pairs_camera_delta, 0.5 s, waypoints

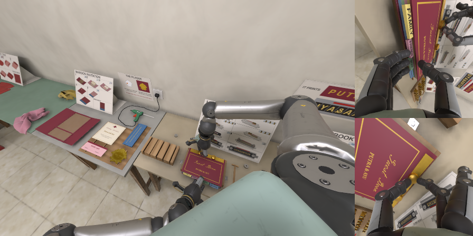R 138 196 738, 0 69 73, -30 -69 65, 10, tips 0 -14 143, 23 93 137, 0 14 145, -23 93 137. L 116 328 639, 49 -7 87, 36 -89 -27, 16, tips 0 18 144, 23 -16 147, 0 -16 147, -23 -16 146. Base. Head -26 46. Camera 756, 0 -69 -72

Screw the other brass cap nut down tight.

R: position x=+0 y=+0 z=+0 rotation rx=-0.1 ry=+0.5 rz=+0.6 grip=+5 thumb thumb_x=+0 thumb_y=-3 thumb_z=+2 index index_x=+0 index_y=+5 index_z=-4 middle middle_x=+0 middle_y=+2 middle_z=+1 ring ring_x=+0 ring_y=+6 ring_z=-5 | L: position x=+0 y=-1 z=+0 rotation rx=+0.2 ry=+0.1 rz=+0.1 grip=+1 thumb thumb_x=+0 thumb_y=+1 thumb_z=+0 index index_x=+0 index_y=+7 index_z=-2 middle middle_x=+0 middle_y=-1 middle_z=+0 ring ring_x=+0 ring_y=+0 ring_z=+0 | base forward=+0 left=+0 turn_left=+0.0 | head pan=+0.1 tilt=+0.0
